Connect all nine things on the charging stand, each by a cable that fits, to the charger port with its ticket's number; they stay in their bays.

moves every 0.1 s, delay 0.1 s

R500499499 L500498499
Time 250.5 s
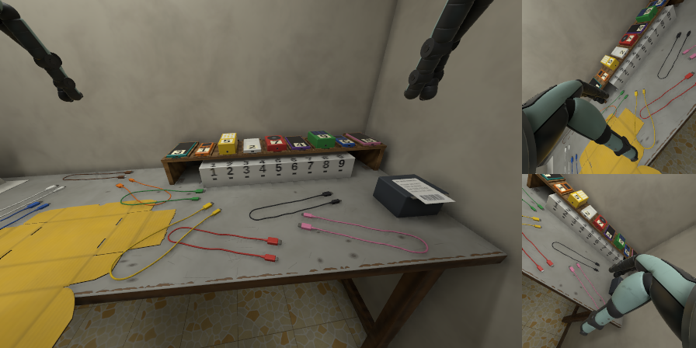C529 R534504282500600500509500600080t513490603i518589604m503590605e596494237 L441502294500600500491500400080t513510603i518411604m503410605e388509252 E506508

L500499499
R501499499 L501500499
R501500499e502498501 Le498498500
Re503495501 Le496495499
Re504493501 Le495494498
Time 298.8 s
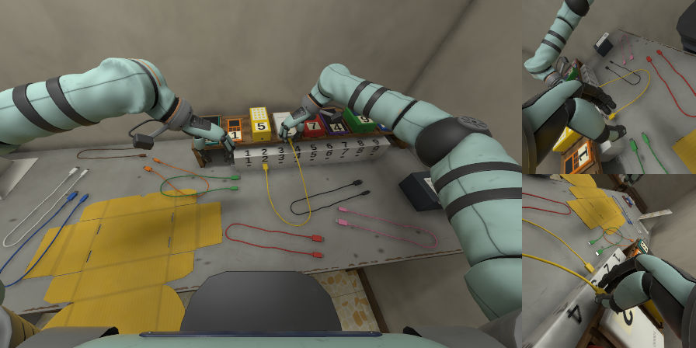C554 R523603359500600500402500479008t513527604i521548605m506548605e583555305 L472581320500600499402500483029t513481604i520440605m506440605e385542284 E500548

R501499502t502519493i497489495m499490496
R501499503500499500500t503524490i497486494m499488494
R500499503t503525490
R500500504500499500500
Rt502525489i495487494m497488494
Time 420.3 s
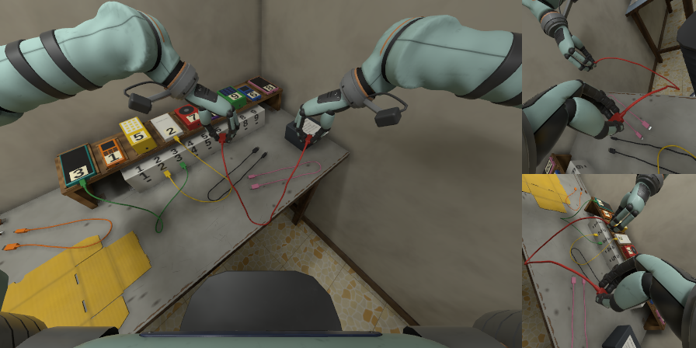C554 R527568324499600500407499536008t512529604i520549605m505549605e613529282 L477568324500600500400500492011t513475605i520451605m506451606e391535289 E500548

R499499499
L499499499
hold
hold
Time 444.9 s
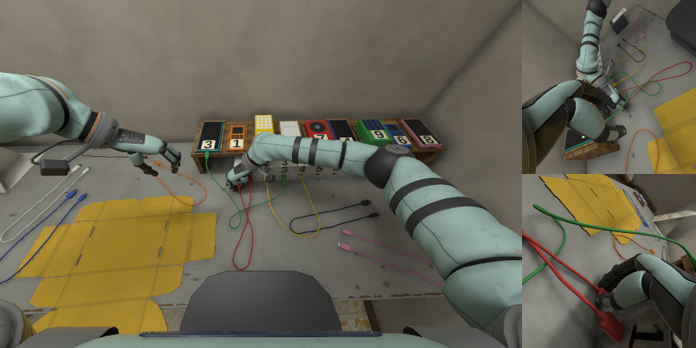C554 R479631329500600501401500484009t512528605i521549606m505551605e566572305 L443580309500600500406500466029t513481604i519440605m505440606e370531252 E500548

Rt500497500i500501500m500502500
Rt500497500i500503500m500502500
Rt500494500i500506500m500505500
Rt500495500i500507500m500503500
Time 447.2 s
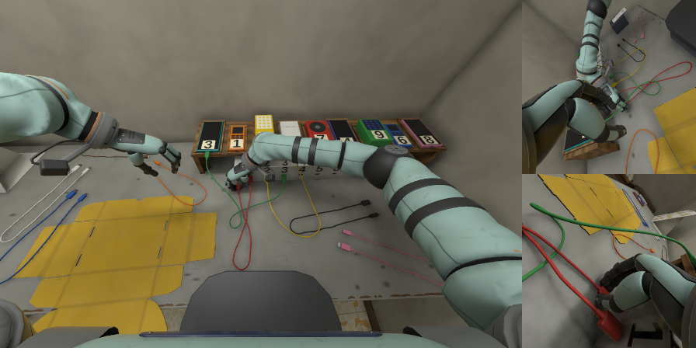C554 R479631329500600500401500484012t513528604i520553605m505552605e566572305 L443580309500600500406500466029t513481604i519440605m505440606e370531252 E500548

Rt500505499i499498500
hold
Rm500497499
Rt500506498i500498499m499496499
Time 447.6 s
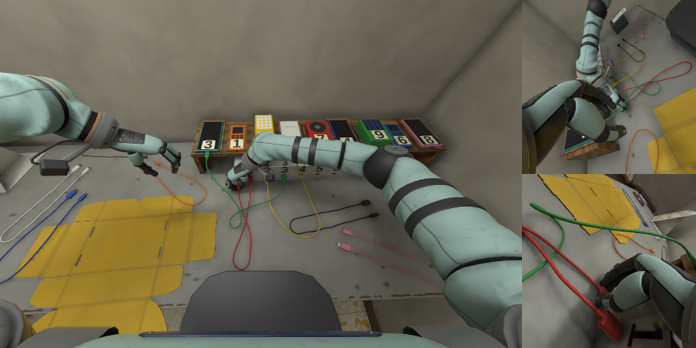C554 R479631329500600500401500484010t513529604i519552605m506552605e566572305 L443580309500600500406500466029t513481604i519440605m505440606e370531252 E500548

Rt500508498i500497499m499495499
R501498499
R501489498i500496499m500495498
R501477497t500508498m500494498
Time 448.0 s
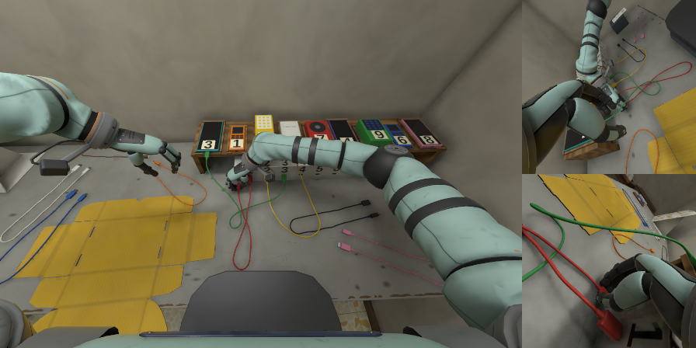C554 R479631329500600500401500484009t513530604i520552605m505551605e566572305 L443580309500600500406500466029t513481604i519440605m505440606e370531252 E500548

R501467495500501500500
R501460492500502500500t500510497i499496499
R501457489500503500500t501512496i499495499m500493497
R500457489499504500500t501513495i499494498
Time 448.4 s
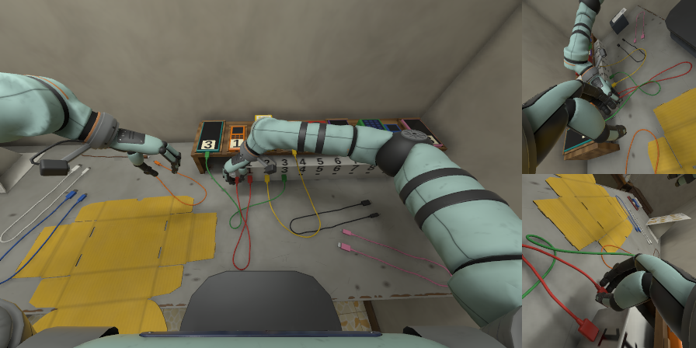C554 R479616327500600501401500486008t513530604i520552605m505550605e569564307 L443580309500600500406500466029t513481604i519440605m505440606e370531252 E500548

R499458492499505500500t501514495m500492496
R498458495500505500500i499493498
R498463498500504500500
R498471500499504500500
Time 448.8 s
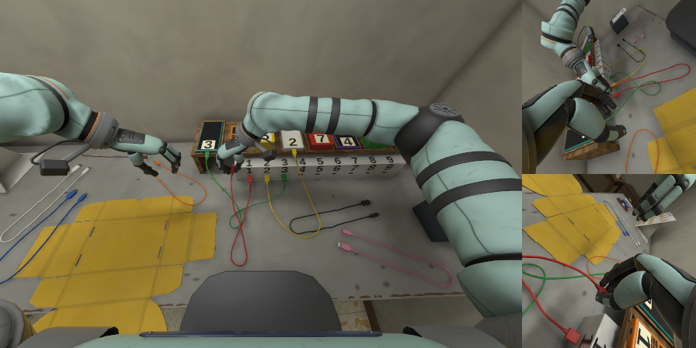C554 R478598324500600501400500493008t514530604i520551605m506550605e572551308 L443580309500600500406500466028t513481604i519440605m505440606e370531252 E500548

R499483500e497487501
hold
R501498499
hold
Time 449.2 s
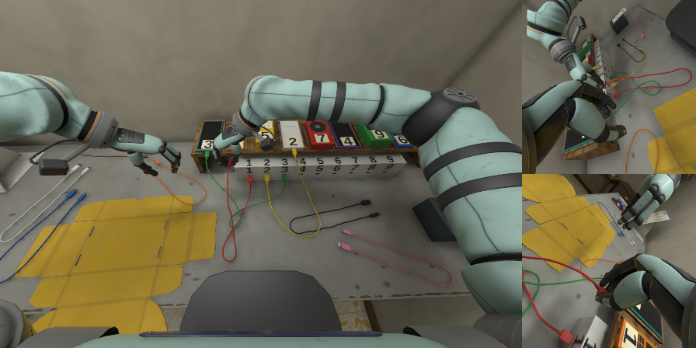C554 R478592325501600500400501496008t514530604i520551605m506550605e571545308 L443580309500600500406500466029t513481604i519440605m505440606e370531252 E500548

hold
R502503505501498500500
R503508512502496500500
R504513517503495501500
R505515521503494501500
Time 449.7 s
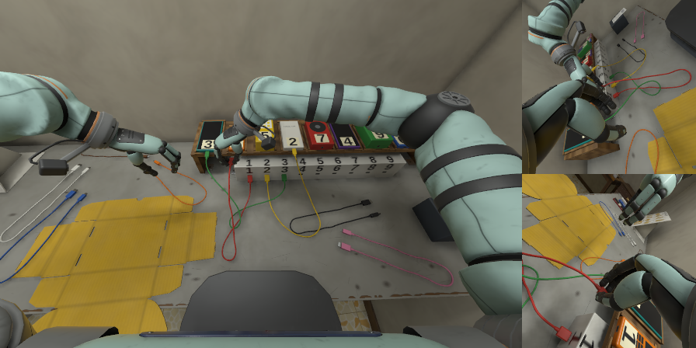C554 R478594328500600501400501493008t514530604i520551605m506550605e570547309 L443580309500600500406500466029t513481604i519440605m505440606e370531252 E500548

R505513520503494500500
R504511517503496500500
R502507511503498500500
R501504507503499500500
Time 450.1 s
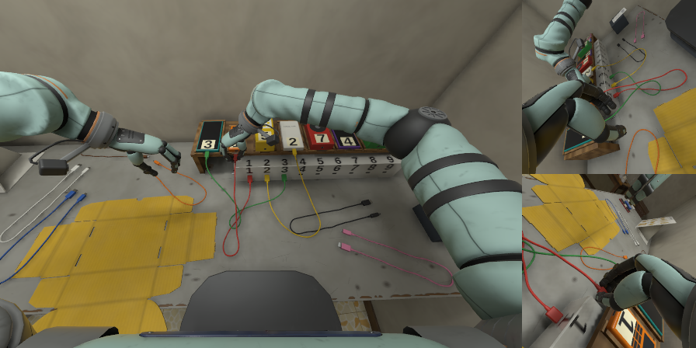C554 R480601337499600506401500484008t514530604i520551605m506550605e567554308 L443580309500600500406500466029t513481604i519440605m505440606e370531251 E500548

R501503505503500500500
R501502504503500501500
hold
hold
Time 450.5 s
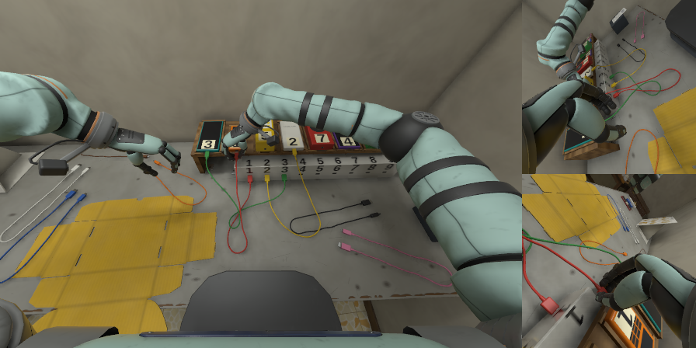C554 R480603340499600509401500484008t514530604i520551605m506550605e567556308 L443580309500600500406500466029t513481604i519440605m505440606e370531251 E500548

hold
R502498499
R502498500
R501498502
R501498503
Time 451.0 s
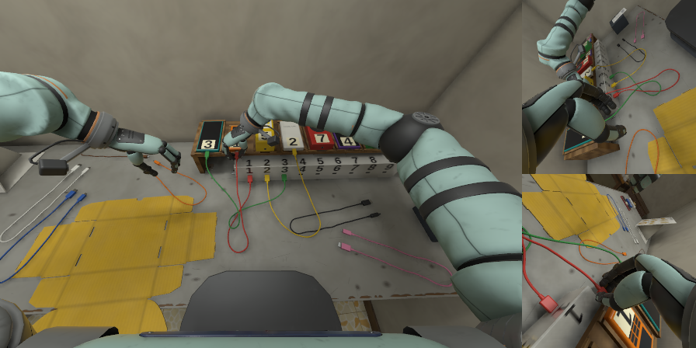C554 R480602340499600510401500484008t514530604i520551605m506550605e567555308 L443580309500600500406500466029t513481604i519440605m505440606e370531251 E500548

R502499502
R503499501
R503499502t499514495m499492497
R503499502
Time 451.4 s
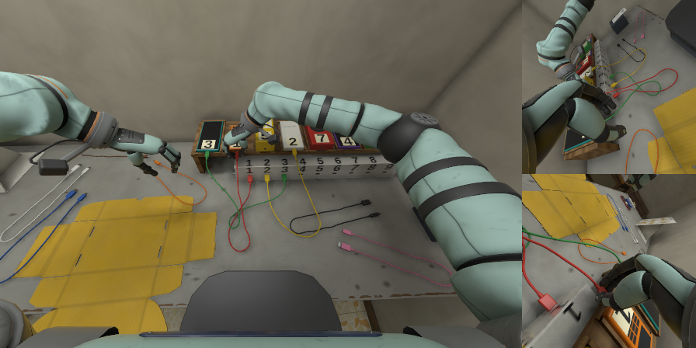C554 R480602342499600510401500484008t514530604i520551605m506550605e567556309 L443580309500600500406500466029t513481604i519440605m505440606e370531252 E500548

hold
hold
R502499503t499516493i498491497m499490495
R502499504t500521491i498489496m499487494
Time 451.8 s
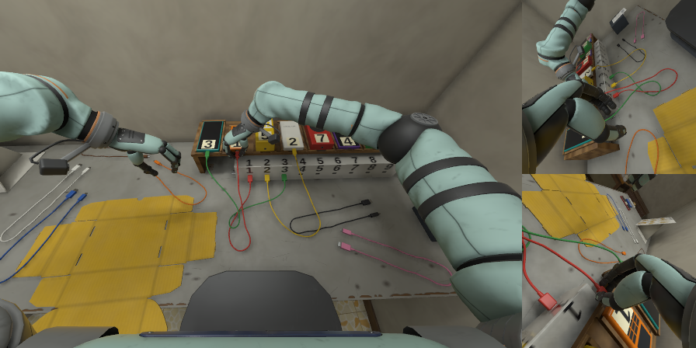C554 R480602342499600509401500484008t514531604i520552605m505551605e567556309 L443580309500600500406500466029t513481604i519440605m505440606e370531252 E500548

R503499504501499499500t500522490
R503500505i498488495
R503500506500500500500t499521490
Ri498487495m499486493
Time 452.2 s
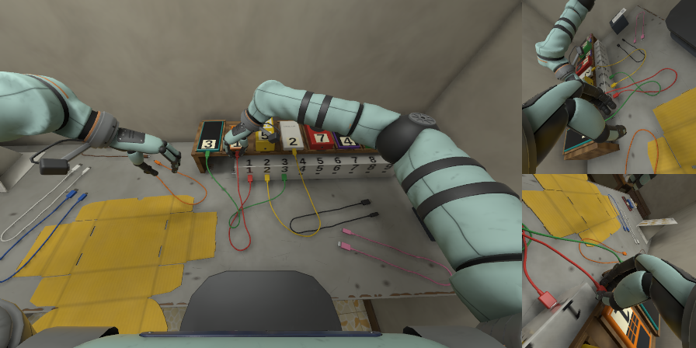C554 R480603343499600510402501482007t515532604i520552605m505551605e566556309 L443580309500600500406500466029t513481604i519440605m505440606e370531253 E500548

Rt498520491
hold
R503500504501501500500t499524488i498485494m499484492
R503500504501506500500t500528485i497483493m499482490
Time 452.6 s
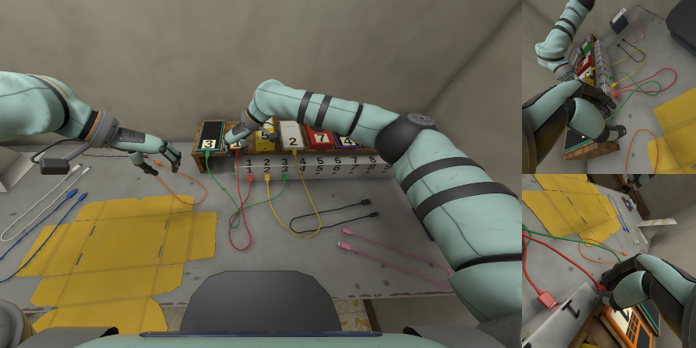C554 R480603343499600509402500482007t515532603i520552605m505551605e566556310 L443580309500600500406500466029t513481604i519440605m505440606e370531253 E500548

R503500505500511500500i497482493
R503500506500510500500m501482490
R503499507501507500500
R504499507501504500500t498529484
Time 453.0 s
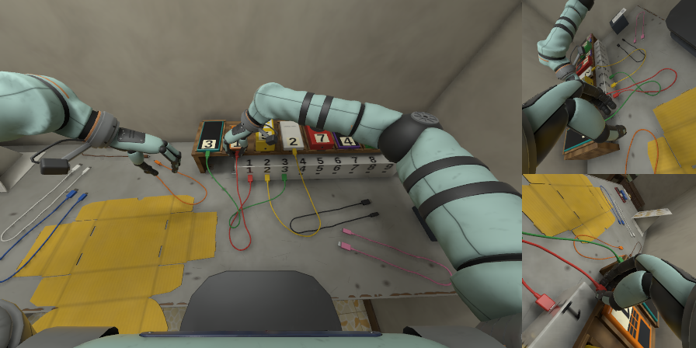C554 R480603344500600509400500493006t516532604i520552605m507551605e567555310 L443580310500600500406500466029t513481604i519440605m505440606e370531253 E500548

R505500507
R506501507
R506501507t501530483i496484493m497482491
R504500507
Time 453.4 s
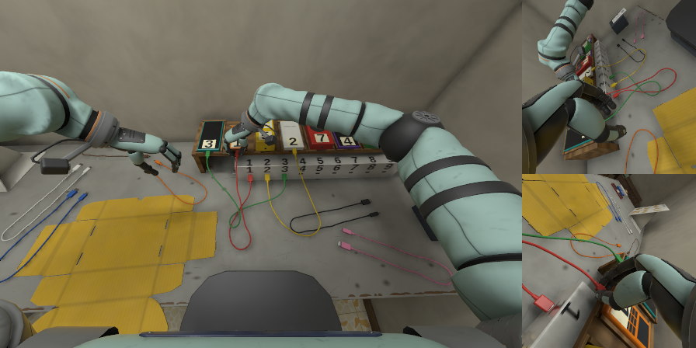C554 R480603344500600509400500496006t516532603i521552605m507551605e568555310 L443580310500600500406500466029t513481604i519440605m505440606e370531253 E500548

R502500507
R502500506
hold
hold
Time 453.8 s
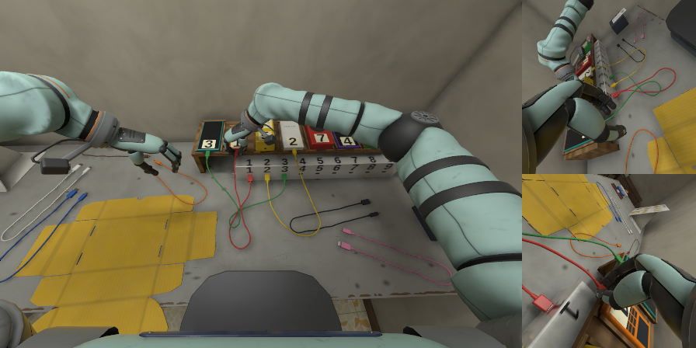C554 R480603345500600509400500495006t516533603i518553605m503551606e567555310 L443580310500600500406500466029t513481604i519440605m505440606e370531253 E500548

hold
R503500503
R503500501
R503500499
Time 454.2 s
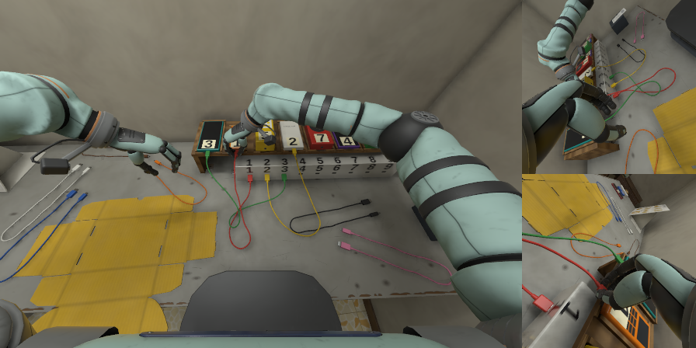C554 R480603344500600510400500495006t516533603i518553605m502551606e567555309 L443580310500600500406500466029t513481604i519440605m505440606e370531253 E500548

R503499498
hold
hold
Rt502522488i500486495m502485492
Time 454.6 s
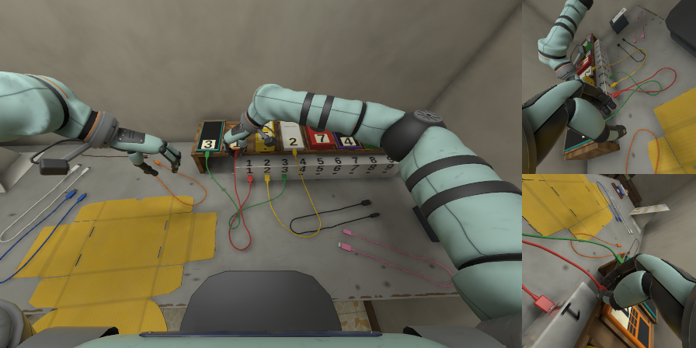C554 R480603343500600510400500496006t515533603i518553605m502551606e568555309 L443580309500600500406500466029t513481604i519440605m505440606e370531252 E500548

Rt501508497i500495499m501495498
Rt500499500i500501500m499500500
Rt500499500i499502500m499501500
Rt500499500i499502500m499501500
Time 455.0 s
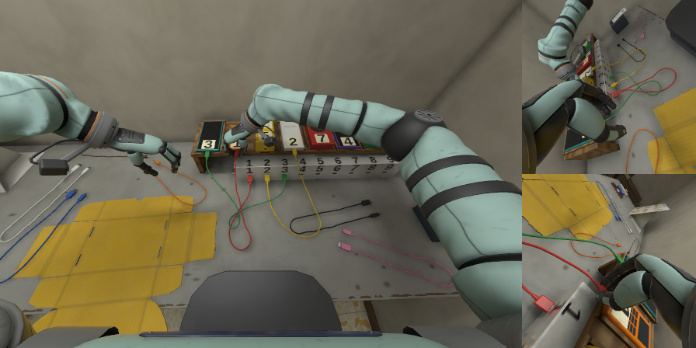C554 R480603343500600510400500496009t515531604i518554606m502553606e568554309 L443580309500600500406500466029t513481604i519440605m505440606e370531252 E500548

Rt500498500i499502500m500502500
Rt500493500i500505500m500505499
Rt499489501i501507500m501508499
Ri502504500m503508499
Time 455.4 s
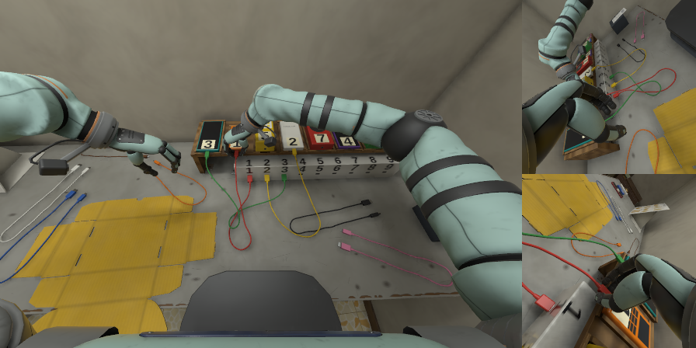C554 R480603343500600510400500496020t514525604i518560605m502557605e568554309 L443580309500600500406500466029t513481604i519440605m505440606e370531252 E500548

Rt499494501i502501500m503507500
Rt499497500i502498500
Rm503504501
hold
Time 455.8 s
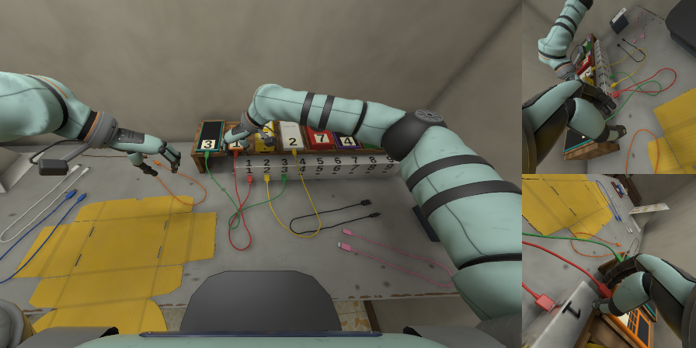C554 R480602343500599510400500496028t513519604i520560605m505561604e568554309 L443580309500600500406500466029t513481604i519440605m505440606e370531251 E500548

hold
hold
hold
R501497498m499498501
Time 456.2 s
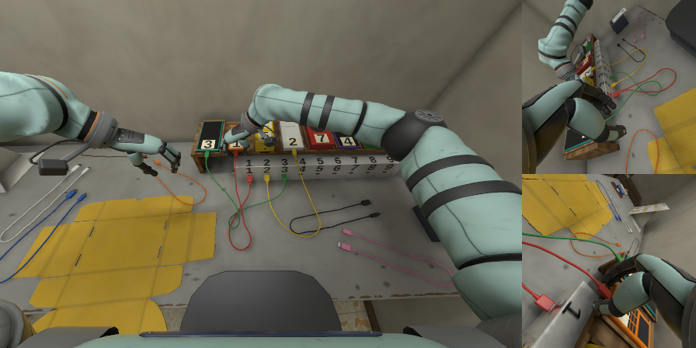C554 R480603343500600510400500496030t513519604i520559605m507563605e568554308 L443580309500600500406500466029t513481604i519440605m505440606e370531251 E500548

R501484493498500500500m498496500
R501471488496501500500
R500466486496500500500e501477501
R500464488496499500500
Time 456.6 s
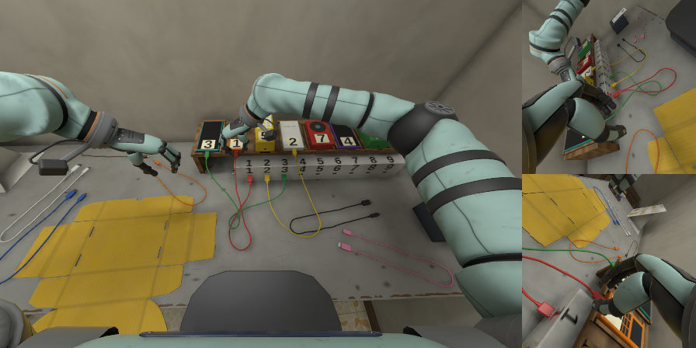C554 R480593339500600506400500497028t513519604i520559605m505560605e569547309 L443580309500600500406500466029t513481604i519440605m505440606e370531251 E500548

R501464493496497500500
R501466498496495500500
R501478500
R501492499499499500500
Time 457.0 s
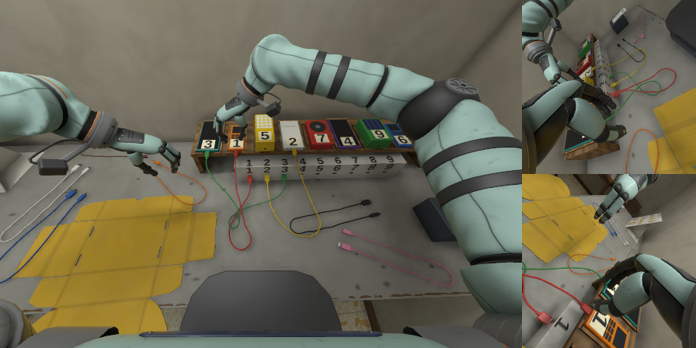C554 R480580337500600501400500492028t513519604i520559605m505560605e568542309 L443580309500600500406500466029t513481604i519440605m505440606e370531251 E500548

hold
R501499499
B500500499
B499499490
B498498473
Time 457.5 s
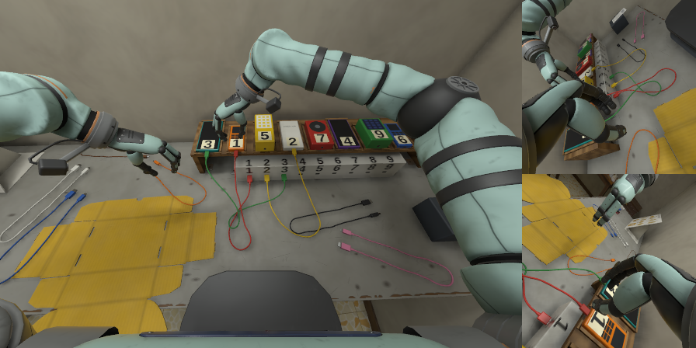C554 R480579337500600500400500492028t513519604i520559605m505560605e567541309 L443580309500600500406500466029t513481604i519440605m505440606e370531251 E500548

B497497457
B496496447
B496496444
B496496448
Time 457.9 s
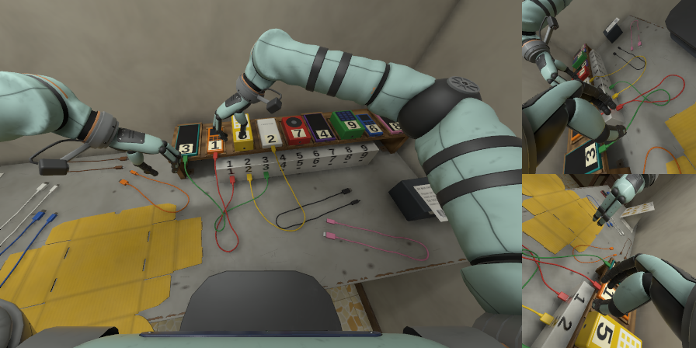C554 R480580337500600500400500492028t513519604i520559605m505560605e566541310 L443580309500600500406500466028t513481604i519440605m505440606e369531249 E500548

B497497459
B498498475
L499499499 B499499489
B499499488
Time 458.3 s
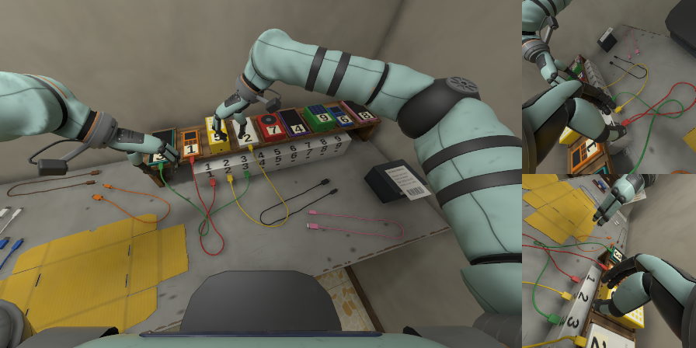C554 R480579337500600500400500492028t513519604i520559605m505560605e566541309 L443580309500600500406500466028t513481604i519440605m505440606e369531251 E500548

B499498476
B499496462
B498495451
B498494441
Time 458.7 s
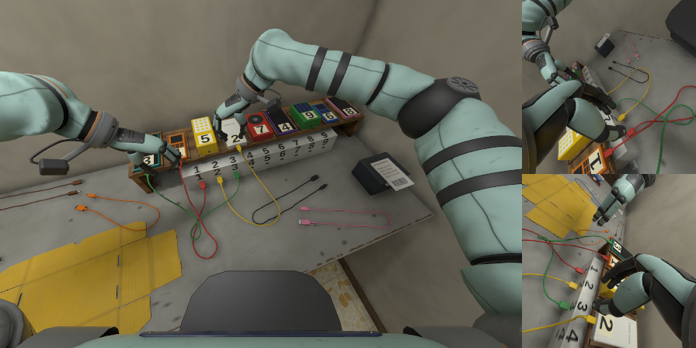C554 R480580337500600500400500492028t513519604i520559605m505560605e568541309 L444580309500600500406500466028t513481604i519440605m505440606e370531252 E500548

B498494434
B497493430
B496493428
B497493429
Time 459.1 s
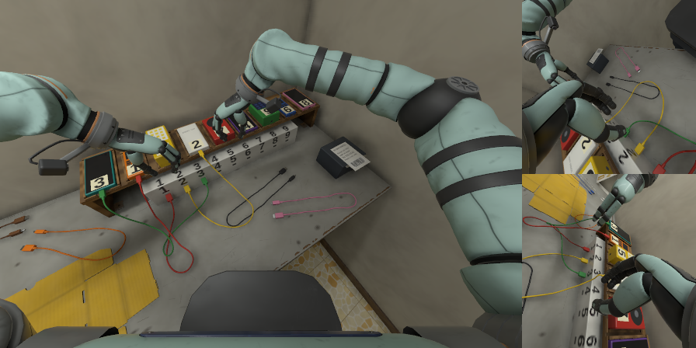C554 R480580337500600500400500492028t513519604i520559605m505560605e565541310 L443580309500600500406500466028t513481604i519440605m505440606e369531248 E500548

B497494433
B498494440
B498495449
B498496460
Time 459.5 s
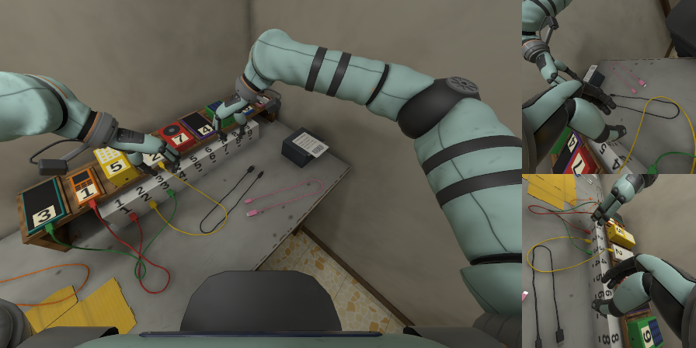C554 R480579337500600500400500492028t513519604i520559605m505560605e565541310 L443580309500600500406500466028t513481604i519440605m505440606e368531249 E500548

B499497473
B500499487
hold
hold
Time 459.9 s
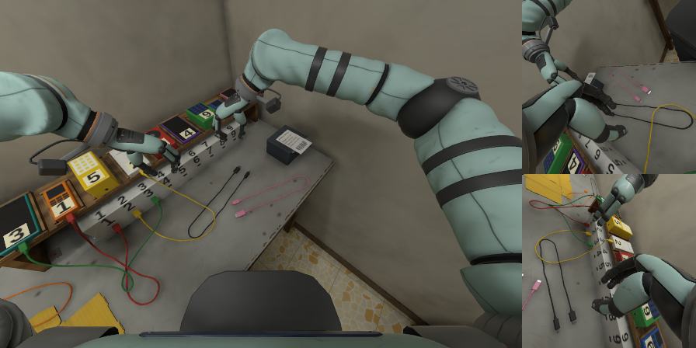C554 R480579337500600500400500492028t513519604i520559605m505560605e567541309 L443580309500600500406500466028t513481604i519440605m505440606e369531251 E500548

hold
hold
hold
R501504502500504500500t500499500i500501500m500501500 L500500501500503500500m500501500
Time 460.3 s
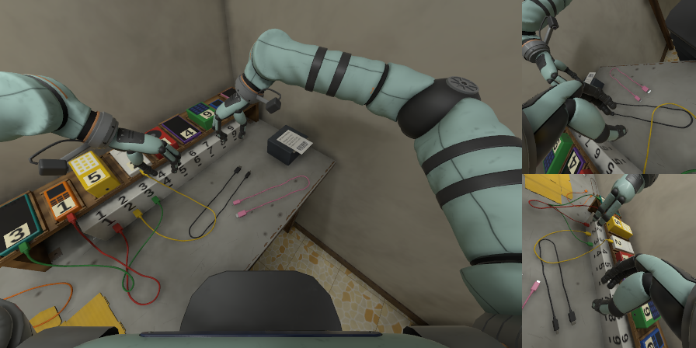C554 R480580337500600500400500492028t513519604i520559605m505560605e568541309 L443580309500600500406500466028t513481604i519440605m505440606e370531251 E500548

R500511506500509500500 L497503504500506500500t500495499i500502500m500503499
R499516509500512500500 L495505506500509500500t500499500i501501500m500501500
R499519511500515500500 L494506507500511500500t500495499i500502500m500503499
R499521512501516500500 L494506507500511500500t499501500i501500500m500499500
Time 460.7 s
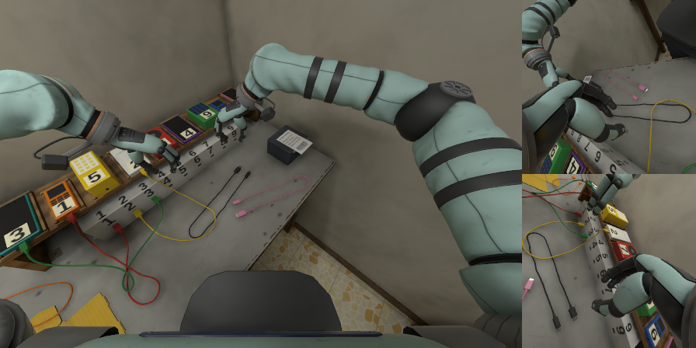C554 R479586341501600500400501507029t513518604i520560605m505561605e567542309 L441582311500600500403500477025t513479604i520441605m505442605e370532254 E500548

R500521512501516501500 L494506507500511500500
R500522512501516501500 L494506507501511501500
R499525511501516500500 L494506507501511501500
R499531511500515500500 L494506508500511500500
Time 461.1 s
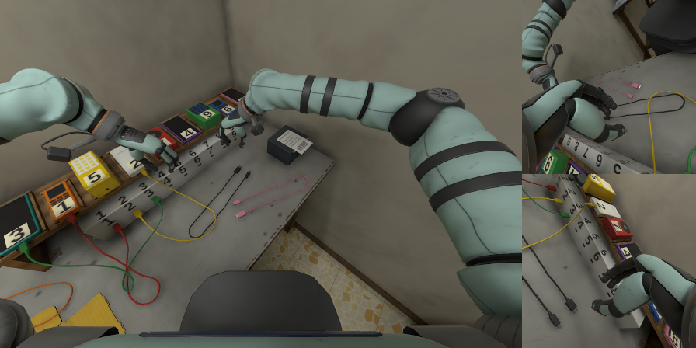C554 R478596347500600500405500531030t513518604i520560605m505561605e567545309 L438585315500600500400500494025t513480604i521441605m505441605e371536258 E500548

R499535510500513500500 L494506508500511500500i499500500
R500533507501510500500 L495505506500509501500
R501526504501507500500e493511500 L497503504500507501500
R501514501 L499501501
